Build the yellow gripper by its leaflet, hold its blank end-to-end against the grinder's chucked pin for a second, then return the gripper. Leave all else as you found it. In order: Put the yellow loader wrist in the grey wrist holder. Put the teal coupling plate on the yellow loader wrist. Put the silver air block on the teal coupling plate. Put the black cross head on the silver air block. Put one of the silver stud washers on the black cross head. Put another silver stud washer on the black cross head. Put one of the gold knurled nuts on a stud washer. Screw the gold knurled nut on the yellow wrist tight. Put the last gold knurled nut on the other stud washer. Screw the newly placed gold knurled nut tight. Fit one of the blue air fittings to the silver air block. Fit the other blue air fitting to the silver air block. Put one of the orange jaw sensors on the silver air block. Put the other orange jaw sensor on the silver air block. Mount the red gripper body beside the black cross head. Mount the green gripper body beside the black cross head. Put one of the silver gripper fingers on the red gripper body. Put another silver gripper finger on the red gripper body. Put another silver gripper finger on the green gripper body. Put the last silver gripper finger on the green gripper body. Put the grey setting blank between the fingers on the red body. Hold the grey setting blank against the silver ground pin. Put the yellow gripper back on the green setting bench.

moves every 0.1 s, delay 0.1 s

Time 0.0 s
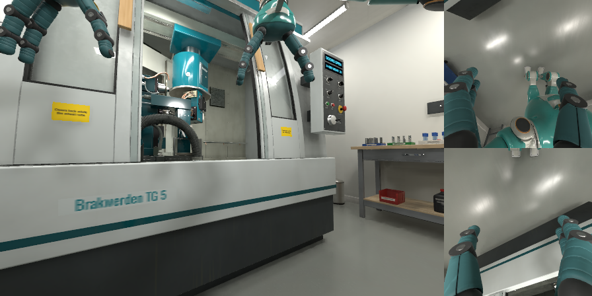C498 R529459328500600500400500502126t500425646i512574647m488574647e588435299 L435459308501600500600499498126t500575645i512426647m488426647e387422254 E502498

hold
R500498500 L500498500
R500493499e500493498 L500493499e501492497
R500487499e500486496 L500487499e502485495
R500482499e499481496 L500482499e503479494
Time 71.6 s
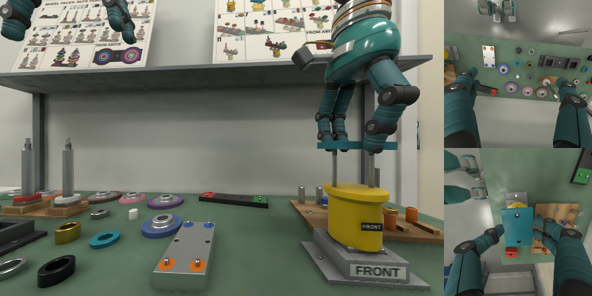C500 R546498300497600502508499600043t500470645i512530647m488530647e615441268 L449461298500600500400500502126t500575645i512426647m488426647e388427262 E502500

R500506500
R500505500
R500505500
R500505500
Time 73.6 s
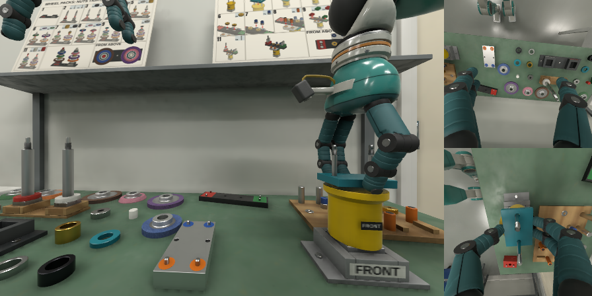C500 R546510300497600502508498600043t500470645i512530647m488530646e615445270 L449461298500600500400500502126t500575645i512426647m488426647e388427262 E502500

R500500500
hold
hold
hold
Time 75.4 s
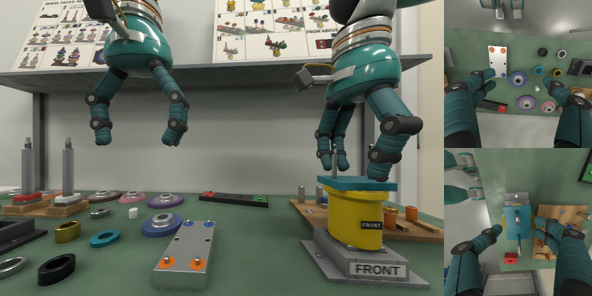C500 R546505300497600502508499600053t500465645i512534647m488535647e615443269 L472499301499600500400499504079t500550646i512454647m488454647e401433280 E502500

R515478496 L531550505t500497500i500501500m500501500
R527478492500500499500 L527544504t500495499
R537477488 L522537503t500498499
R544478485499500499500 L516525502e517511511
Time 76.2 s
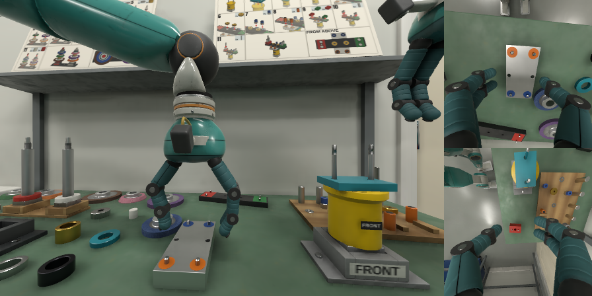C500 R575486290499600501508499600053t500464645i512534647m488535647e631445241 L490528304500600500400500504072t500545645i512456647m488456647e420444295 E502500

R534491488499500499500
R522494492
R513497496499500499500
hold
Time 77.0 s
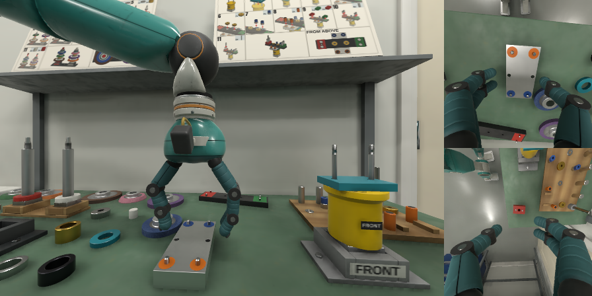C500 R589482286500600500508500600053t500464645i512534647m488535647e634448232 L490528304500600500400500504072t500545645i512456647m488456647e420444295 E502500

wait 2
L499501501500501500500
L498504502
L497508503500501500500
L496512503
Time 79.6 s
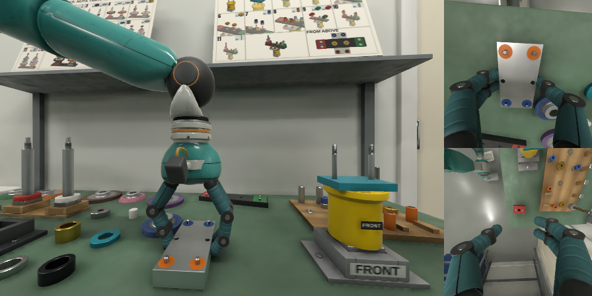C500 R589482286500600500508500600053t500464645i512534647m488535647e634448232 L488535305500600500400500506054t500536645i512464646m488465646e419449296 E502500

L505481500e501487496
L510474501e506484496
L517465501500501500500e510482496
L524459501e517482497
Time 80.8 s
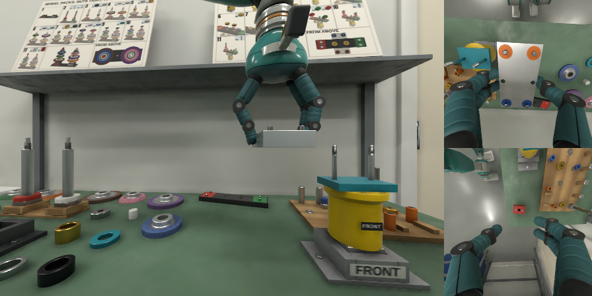C500 R589482286500600500508500600053t500464645i512534647m488535647e634448232 L522495307500600500400500508054t500536645i512465647m488465647e447432292 E502500

L519492499
L510497500
L504498500501501499500
hold
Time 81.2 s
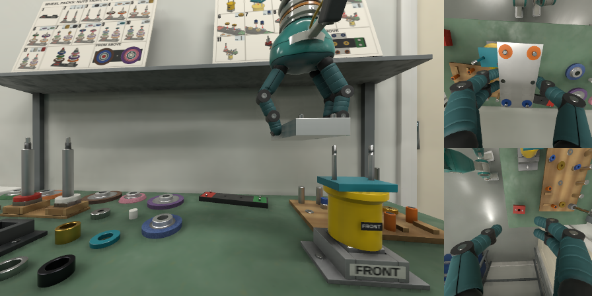C500 R589482286500600500508500600053t500464645i512534647m488535647e634448232 L530492306500600500400500508054t500536645i512465647m488465647e457432291 E502500

hold
hold
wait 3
L502500499
L505500498
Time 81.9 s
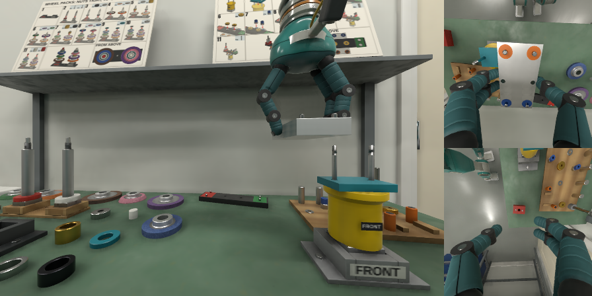C500 R589482286500600500508500600053t500464645i512534647m488535647e634448232 L530492306501600500400501509054t500536645i512465647m488465647e457432291 E502500

L511501496500499500500
L515501495
L520502493500499500500
L522502492
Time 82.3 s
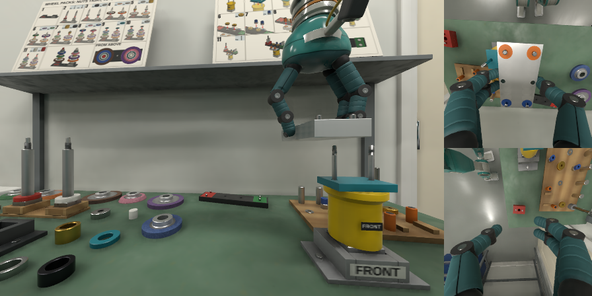C500 R589482286500600500508500600053t500464645i512534647m488535647e634448232 L535493305501600500400500508054t500536645i512465647m488465647e460433290 E502500

L521502492500499500500e521501493
L517502493e517499493
L512501495
L508499497
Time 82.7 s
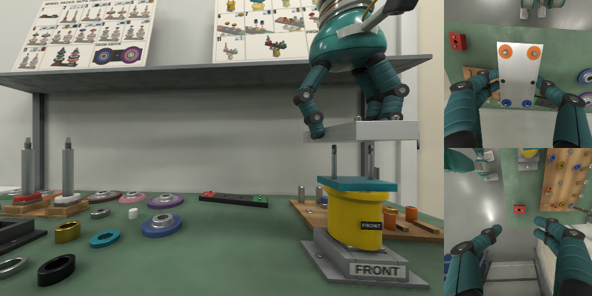C500 R589482286500600500508500600053t500464645i512534647m488535647e634448232 L544494301500600500400500507054t500536645i512465647m488465647e470434287 E502500

L503500499
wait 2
L500500500
hold
L500501500
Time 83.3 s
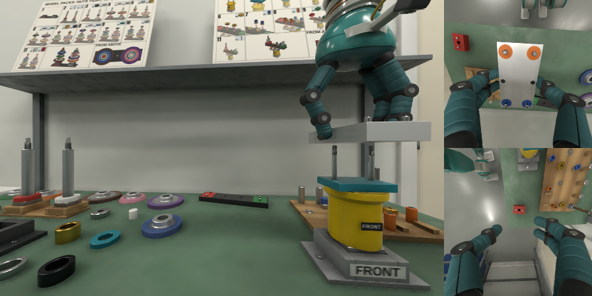C500 R589482286500600500508500600053t500464645i512534647m488535647e634448232 L545494301501600500400501507054t500536645i512465647m488465647e471434287 E502500

L500503500
L500504500
L500504500
L500505500
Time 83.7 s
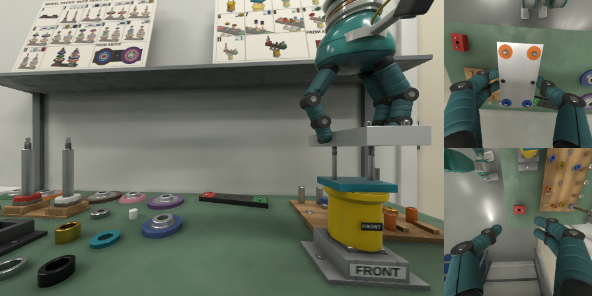C500 R589482286500600500508500600053t500464645i512534647m488535647e634448232 L545496301501600500400501507054t500536645i512465647m488465647e471434288 E502500

L500505500
L500505500
L500505500
L500505500
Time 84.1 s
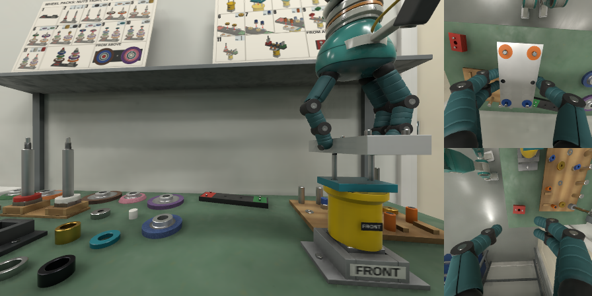C500 R589482286500600500508500600053t500464645i512534647m488535647e634448232 L545498301501600500400501507054t500536645i512465647m488465647e471435288 E502500

L500505500
L500506500
L500505500
L500505500
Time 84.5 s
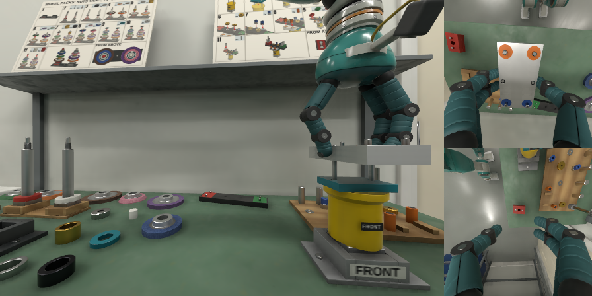C500 R589482286500600500508500600053t500464645i512534647m488535647e634448232 L545501301501600500400501507054t500536645i512465646m488465646e471437289 E502500

L500505500
L500505500
L500505500
L499505500
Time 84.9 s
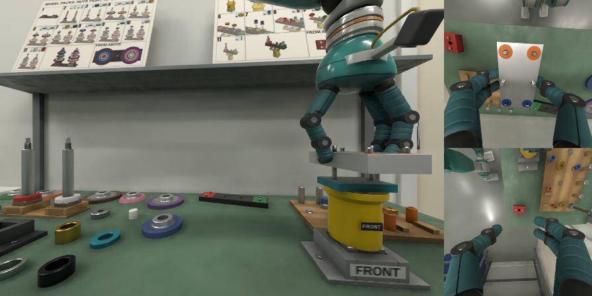C500 R589482286500600500508500600053t500464645i512534647m488535647e634448232 L545503301501600500400501507054t500536645i512465646m488465646e471438289 E502500

L499505500
L500504500
L500505500
L500505500
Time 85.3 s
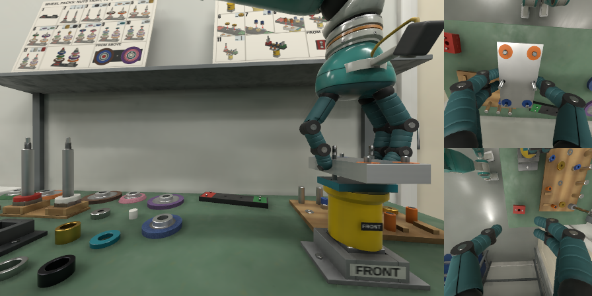C500 R589482286500600500508500600053t500464645i512534647m488535647e634448232 L545506301500600500400500507054t500536645i512465646m488465646e471439290 E502500

L500505500
L500504500e502499499
L500504500
L500503500
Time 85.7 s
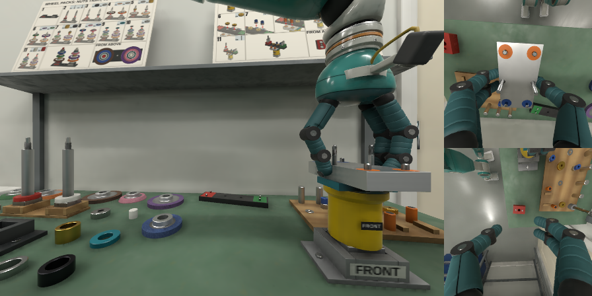C500 R589482286500600500508500600053t500464645i512534647m488535647e634448232 L545507301500600500400500507054t500536645i512465646m488465646e471439290 E502500

L500499500
hold
hold
L500500500
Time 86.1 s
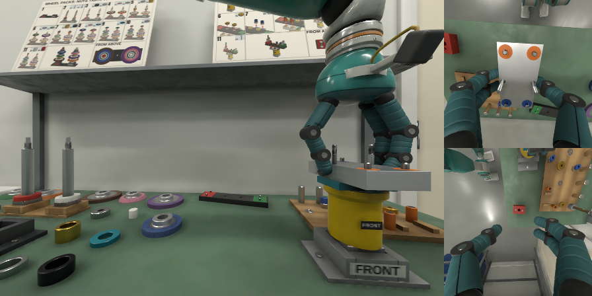C500 R589482286500600500508500600053t500464645i512534647m488535647e634448232 L545507301500600500400500507054t500536645i512465646m488465646e471439290 E502500

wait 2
E498500
E482500
E456500
E432500
E426500
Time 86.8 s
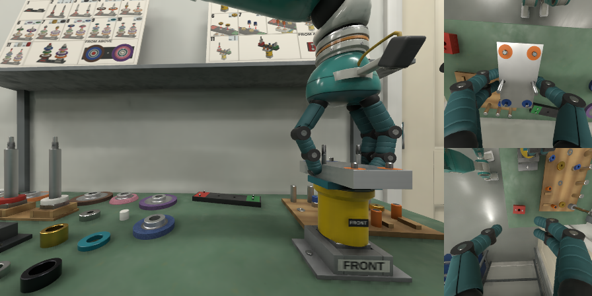C500 R585482291500600500501500600053t500464645i512534647m488535647e634448241 L540507304500600500400500500054t500536645i512465646m488465646e467439288 E498500

E443500
hold
hold
hold
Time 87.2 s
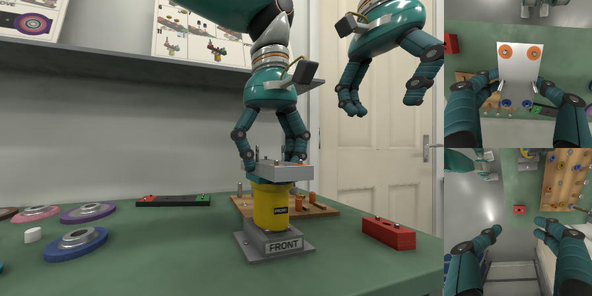C500 R565482311500600500475500597053t500464645i512534647m488535647e625448275 L519507312500600500403500474054t500536645i512465646m488465646e452439277 E483500

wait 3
Rt500498500i500502500m500502500 L500499500t500479495i500516497m500516497
Rt500495500i500506500m500505500 Lt500490498i500507499m500507499
Rt500495500i500505500m500505500 Lt500501500i500499500m500499500
Lt500502500i500498500m500498500
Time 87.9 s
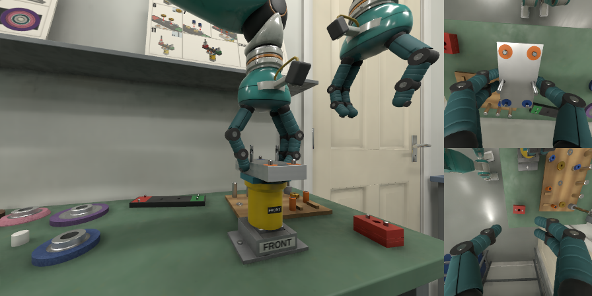C500 R564482312500600500474500597057t500462645i512536647m488536647e625448277 L517507312500600500404500473055t500536645i512464647m488464647e452439277 E482500

Lt500503500i500497500m500497500
L500499500t500503500i500497500m500497500
L500494500
L500488500t500502500
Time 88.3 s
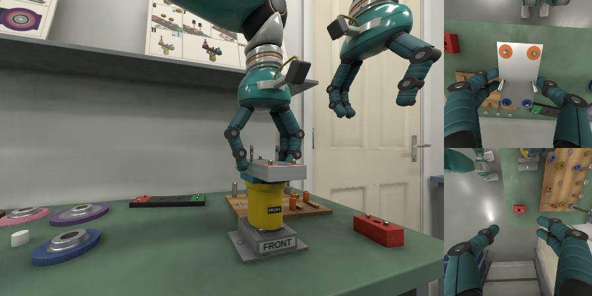C500 R564482312500600500474500597063t500459645i512539647m488539647e625448277 L517506312500600500404500473062t500540645i512461647m488461647e452439277 E482500

L500478500
R499501500 L499471499
R494501500 L494471496
R487503500 L488475493e489484492
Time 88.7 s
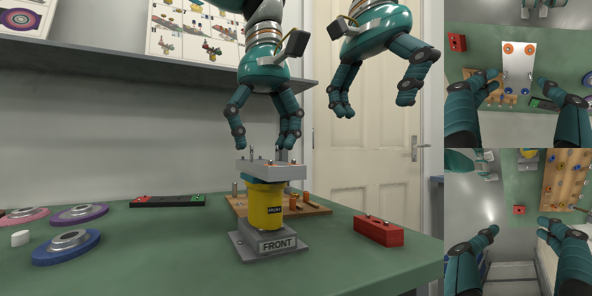C500 R563482312500600500474500597063t500459645i512539647m488539647e624448277 L517496312500600501404501473064t500541645i512460647m488460647e451436275 E482500

R474505499500501501500 L478480489
R463507499500502501500 L469484483499500500500
R452509500499503501500 L460487478
R444512501499503502500 L453489474e450487483
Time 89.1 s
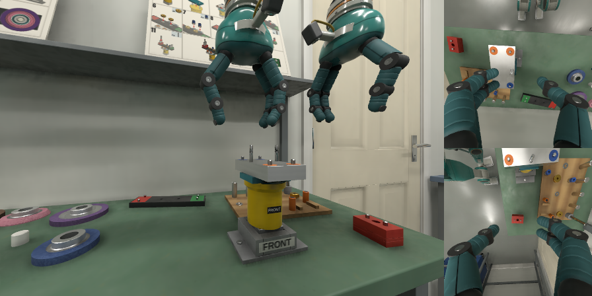C500 R551484312499600500476500597063t500459645i512539647m488539647e619446284 L506488306501600500404501473064t500541645i512460647m488460647e442429271 E482500

R441513501500503502500 L450492472e448488478
R443514501500502502500e459491532 L450494472e449492476
R444516502500502502500e457492529 L450495472e450497475
R444517504500503503500 L450496471e452500472
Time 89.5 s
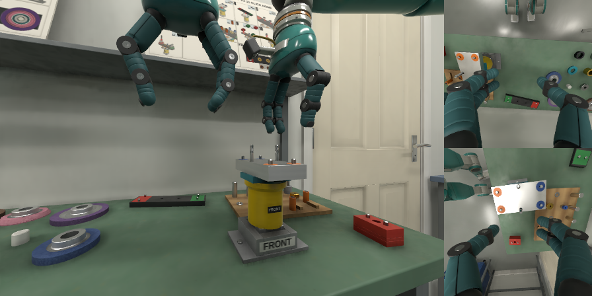C500 R526490312497600499480500598063t500459645i512539647m488539647e603442299 L485484294501600501404501473064t500541645i512460647m488460647e420425263 E482500

R445521507500503503500 L449498471e453503468
R447523510500503502500 L450498472e455505465
R451526516500503502500 L451498471e458507462
R455529522500503502500 L451498471e460509458
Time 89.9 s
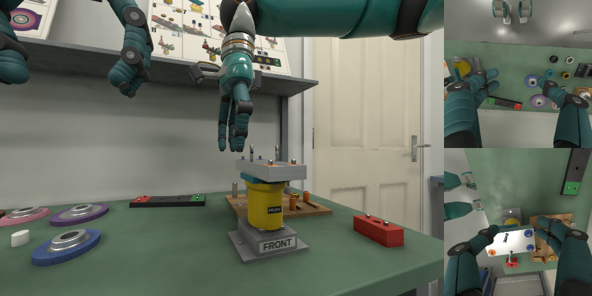C500 R502499316495600499484500599063t500459645i512539647m488539647e582442310 L463483281501600501404501473064t500541645i512460647m488460647e399426248 E482500

R459532527500502502500 L451498471e463513455
R462532532501502503500 L452498472e467515453
R466532536501503503500 L457499474e473515456
R467530539501503502500 L465499478e480513462
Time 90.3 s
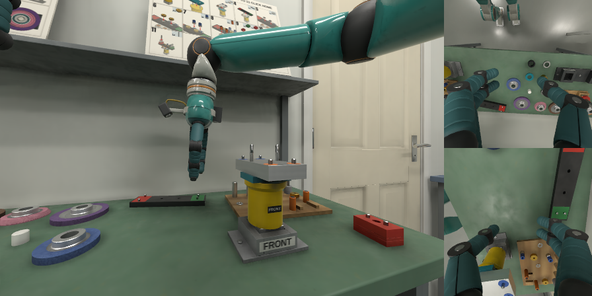C500 R485513328492600498488501599063t500459645i512539647m488539647e565449317 L442482268501600500404501473064t500541645i512460647m488460647e382431228 E482500

R468530541500503502500 L475499485
R470528541500503502500 L485500492
R473522539501502502500 L493500497
R477517534501502502500
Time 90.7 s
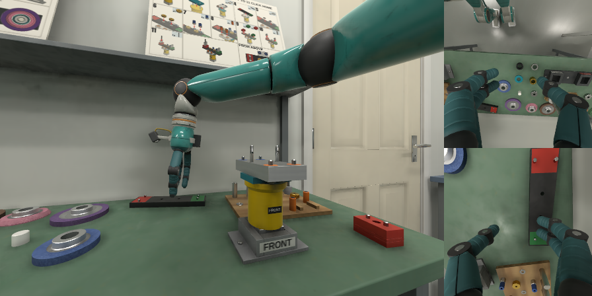C500 R471525344490599498492501600063t500459645i512539647m488539647e548459319 L433482263501600500404501473064t500541645i512460647m488460647e376436216 E482500

R484511524
R491506515
R497503508
hold
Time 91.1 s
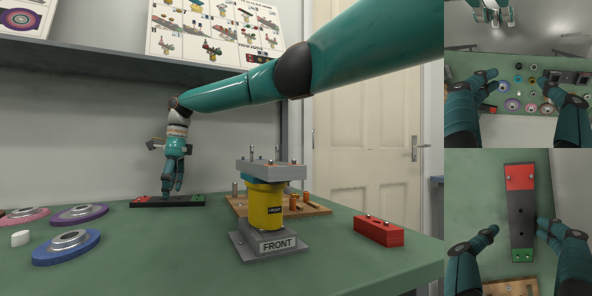C500 R464530353488599498494501600063t500459645i512539647m488539647e536466318 L433482262500600500404500473064t500541645i512460647m488460647e376436215 E482500

hold
hold
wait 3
R500501501
R499503502501501500500
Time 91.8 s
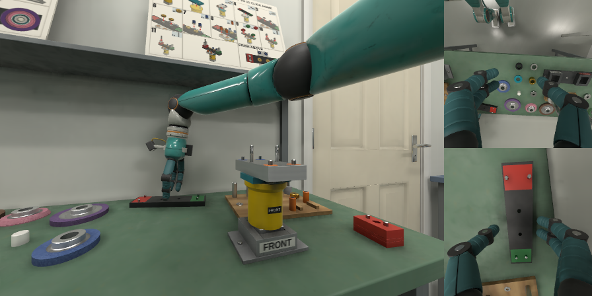C500 R464530353488599499494500600063t500459645i512539647m488539647e536466318 L433482263500600500404500473064t500541645i512460647m488460647e376436215 E482500

R499506502
R499508502
R499510502
R499510501
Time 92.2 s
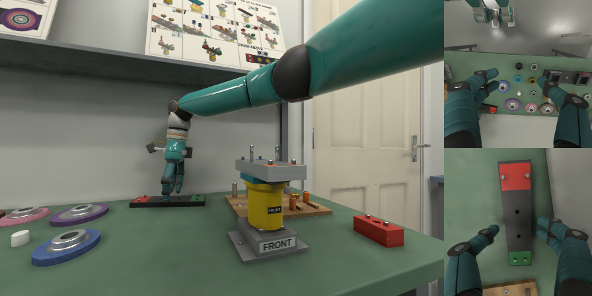C500 R464532354488599500495500600063t500459645i512539647m488539647e535468318 L433482263500600500404500473064t500541645i512460647m488460647e376436215 E482500

R500508500
R500505500
hold
hold
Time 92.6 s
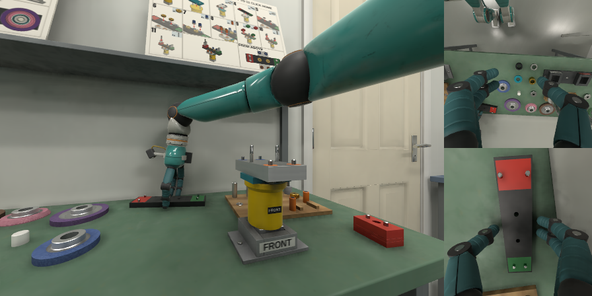C500 R463535355488599500495500600063t500459645i512539647m488539647e535470318 L433482263500600500404500473064t500541645i512460647m488460647e376436215 E482500

hold
Rt500505500i500495500m500495500
hold
Rt500505500i500495500m500495500
Rt500505500i500495500m500495500
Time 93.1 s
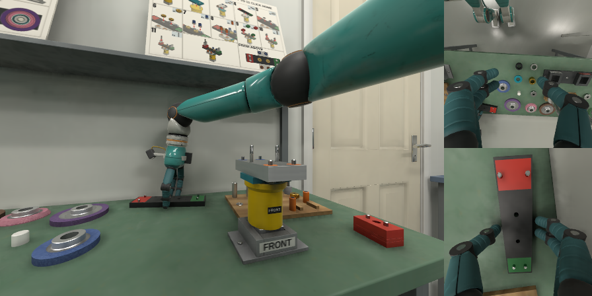C500 R463536355488599500495500600056t500463645i512536647m488536647e534470318 L433482263500600500404500473064t500541645i512460647m488460647e376436215 E482500

Rt500505500i500495500m500495500
Rt500505500i500494500m500495500
Rt500499500i500494500m500495500
Rt500503499i500497499m500497499
Rt500513497i500491498m500491498
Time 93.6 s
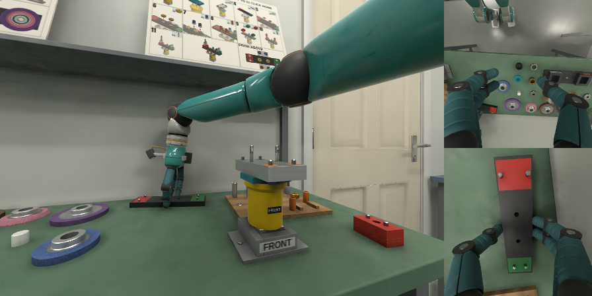C500 R463535355488599500495500600047t500466645i512530647m488530647e534470318 L433482263500600500404500473064t500541645i512460647m488460647e376436215 E482500

Rt500522494i500486496m500487496
R500497500t500524493i500484496m500484496e501495499
R500491500i500483495m500483496e501492499
R501485497e504490500
R501483490e508489501
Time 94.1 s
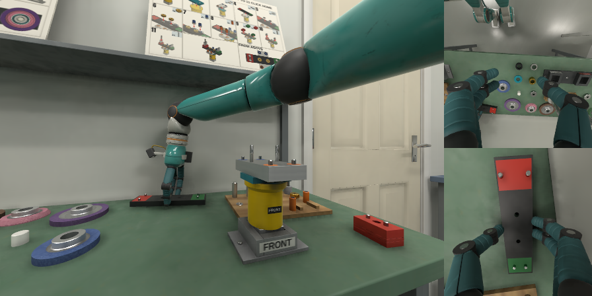C500 R464533354488599500495500600044t500469645i512530647m488530646e535467317 L433482263500600500404500473064t500541645i512460647m488460647e376436215 E482500

R503480479e516484502
R506477465500498500500e525479502
R509473456500496500500e527476501
R512471451499496500500e527475499
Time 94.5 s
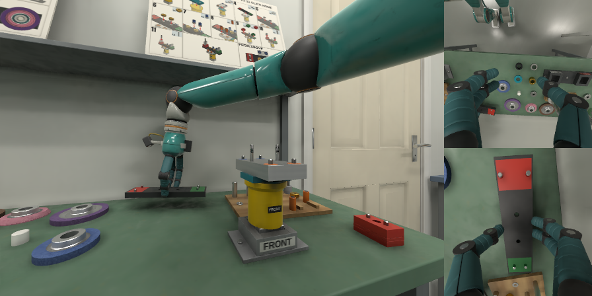C500 R465526346488599500493499600044t500468645i512530647m488530646e541461318 L433482263501600500404500473064t500541645i512460647m488460647e376436215 E482500

R515467454499495500500e525477498
R518463463499495500500e526477496
R523459473499495500500e526477495
R528455481499495500500e528475492
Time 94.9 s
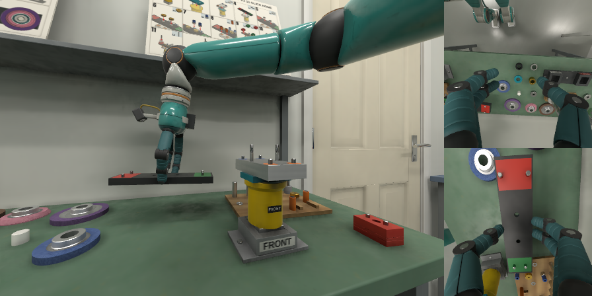C500 R472512327488599499487499599044t500468645i512530647m488530646e553451318 L433482263501600500404501473064t500541645i512460647m488460647e376436215 E482500

R533459488499495500500
R537467494499496499500
R543476497499496499500
R551485498499495500500 L500499500
